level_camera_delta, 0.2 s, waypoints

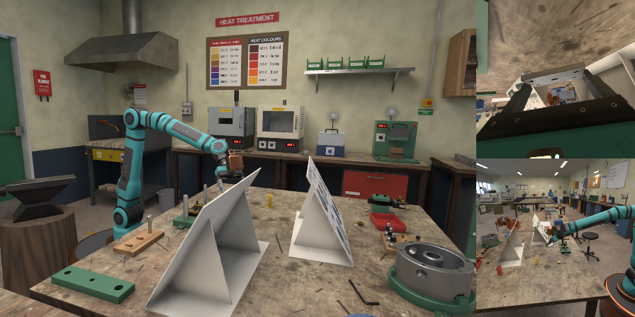R -6 335 1136, 34 70 -63, 88 0 47, 99. Base. Camera 445, 0 17 99, 100 -2 0

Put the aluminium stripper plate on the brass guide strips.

R455469490499477500490 B500500500
